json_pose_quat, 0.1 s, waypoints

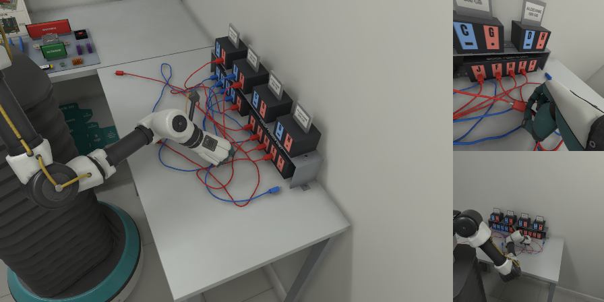R 427 -452 39, 37 15 -92, 41 -91 2, 0, tips 17 35 107, 20 50 108, 7 45 63, -10 42 56, -22 42 51. Base. Camera -86 -905 825, 51 43 -75, 69 -72 6
{"arm": {"position": [0.427, -0.452, 0.039], "rotation": [0.033, -0.957, -0.208, -0.201], "gripper": 0.000, "thumb": [0.017, 0.035, 0.107], "index": [0.020, 0.050, 0.108], "middle": [0.007, 0.045, 0.063], "ring": [-0.010, 0.042, 0.056], "little": [-0.022, 0.042, 0.051]}, "base": [0.000, 0.000, 0.000]}

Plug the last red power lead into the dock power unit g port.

{"arm": {"position": [0.445, -0.544, 0.033], "rotation": [-0.028, -0.973, 0.110, -0.199], "thumb": [0.018, 0.041, 0.104], "index": [0.020, 0.045, 0.105], "middle": [0.006, 0.045, 0.064], "ring": [-0.010, 0.043, 0.057], "little": [-0.021, 0.041, 0.052]}}
